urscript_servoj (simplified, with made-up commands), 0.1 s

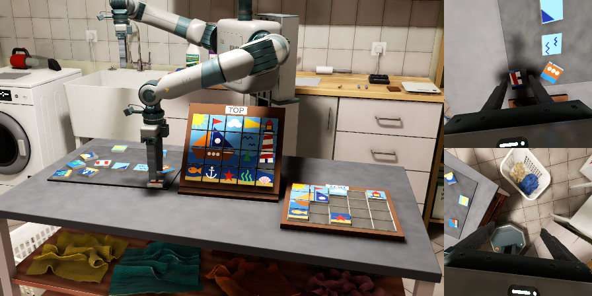R joints 116 53 -95 116 -69 97 -96, 509 -279 300, 0 0 -100, -36 -93 0, 128. L joints 100 50 -117 89 97 -70 -3, 648 390 54, 0 0 -100, -63 -78 0, 60. Torso joints 672. Base. Camera 1128 1608 610, -48 -81 -35, -86 51 0
right: servoj([2.0159, 0.9251, -1.6564, 2.0171, -1.2115, 1.6987, -1.6676])
right: rq_move(0)
left: servoj([1.7385, 0.8759, -2.0414, 1.5457, 1.6873, -1.2284, -0.0575])
left: rq_move(135)
set_torso([0.672])
set_base([0.000, 0.000, 0.0000])

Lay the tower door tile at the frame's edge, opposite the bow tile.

left: servoj([1.7354, 0.8766, -2.0403, 1.5476, 1.6895, -1.2256, -0.0581])
set_base([0.000, 0.000, -0.0001])
